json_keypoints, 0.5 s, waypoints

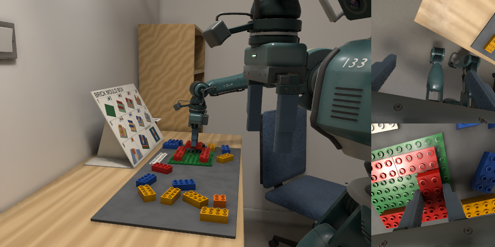R 371 -500 59, 6 -2 -100, -23 -97 0, 30. L 350 226 272, 0 0 -100, 0 -100 0, 110. Base. Camera 499 632 368, -8 -98 -20, -100 8 2
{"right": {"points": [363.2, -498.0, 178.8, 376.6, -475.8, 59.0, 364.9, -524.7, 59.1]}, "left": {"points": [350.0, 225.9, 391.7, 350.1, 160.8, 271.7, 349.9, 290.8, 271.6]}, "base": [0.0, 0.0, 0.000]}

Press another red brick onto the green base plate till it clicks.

{"right": {"points": [367.5, -499.5, 171.0, 371.1, -490.4, 51.0, 366.4, -509.8, 51.1]}, "left": {"points": [350.2, 225.9, 391.6, 350.2, 160.8, 271.7, 350.1, 290.8, 271.6]}, "base": [-0.1, 0.0, 0.000]}
